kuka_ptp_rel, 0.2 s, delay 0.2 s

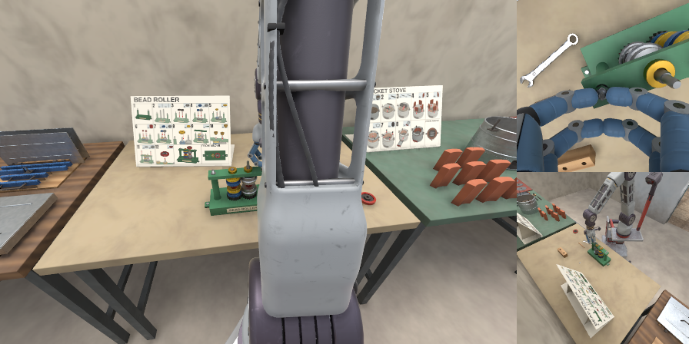R joints 53 14 119 0 46 -75, 571 -355 144, 0 0 -100, 92 39 0, 7, tips 18 -12 131, 18 11 131, -18 6 130, -18 -6 129. Torso joints 344. Head -56 37. Camera 283 118 530, 45 -66 -60, -82 -57 0

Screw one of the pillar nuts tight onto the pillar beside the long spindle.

PTP_REL {A1 0.69, A2 -0.54, A3 0.79, A4 -0.03, A5 -0.18, A6 22.74}
GRIP(0.0)
SET_thumb({thumb_x -0.1, thumb_y 1.4, thumb_z -0.8})
SET_index({index_x 0.0, index_y -1.0, index_z -1.0})
SET_middle({middle_x 0.0, middle_y -1.1, middle_z -0.9})
SET_ring({ring_x 0.0, ring_y 1.1, ring_z -0.9})
